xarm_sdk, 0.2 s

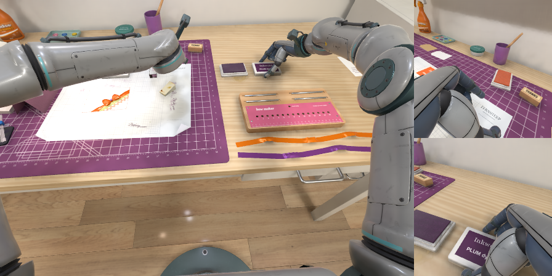R 742 -250 765, -1 50 -87, 100 2 1, 40, tips 18 5 123, 15 87 123, 7 33 70, -8 28 65, -17 31 57. L 717 63 831, 57 -42 -70, -61 -79 -2, 30, tips 15 -13 122, 16 -80 123, 6 -36 86, -9 -31 78, -18 -32 70. Camera 123 -4 1192, 59 -3 -81, -6 -100 0
right.set_servo_cartesian([741.9, -249.8, 764.6, 179.5, -30.1, 91.5])
right.set_gripper_position(369)
right.move_thumb(17.5, 4.5, 122.7)
right.move_index(15.3, 87.2, 122.5)
right.move_middle(6.8, 32.7, 69.9)
right.move_ring(-7.9, 28.3, 64.6)
right.move_little(-17.2, 31.1, 56.8)
left.set_servo_cartesian([717.0, 62.7, 830.6, -178.5, -45.2, -38.8])
left.set_gripper_position(278)
left.move_thumb(15.2, -12.6, 121.8)
left.move_index(15.8, -80.1, 123.2)
left.move_middle(6.2, -35.9, 86.3)
left.move_ring(-8.7, -31.3, 78.2)
left.move_little(-18.1, -32.1, 69.8)

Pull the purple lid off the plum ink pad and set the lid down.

right.set_servo_cartesian([741.9, -249.2, 767.1, 179.5, -30.0, 91.6])
right.set_gripper_position(595)
right.move_thumb(14.0, -13.2, 120.3)
right.move_index(15.5, 101.4, 119.1)
right.move_middle(6.8, 34.2, 82.0)
right.move_ring(-8.4, 29.8, 73.0)
right.move_little(-17.2, 30.6, 65.2)
left.set_servo_cartesian([713.1, 82.7, 826.8, -178.5, -45.1, -29.2])
left.set_gripper_position(322)
left.move_thumb(14.9, -9.6, 122.1)
left.move_index(15.0, -84.2, 123.2)
left.move_middle(5.7, -35.9, 86.4)
left.move_ring(-8.8, -31.2, 78.7)
left.move_little(-18.0, -32.7, 70.7)
